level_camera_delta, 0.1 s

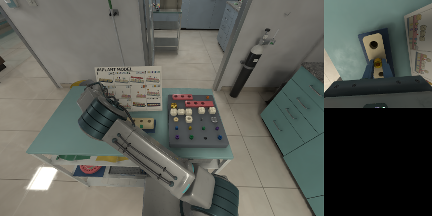R -317 658 501, 0 100 0, 17 0 99, 21. Base. Camera 736, 0 75 66, 100 0 0

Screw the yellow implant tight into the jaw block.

R500501499500555500479
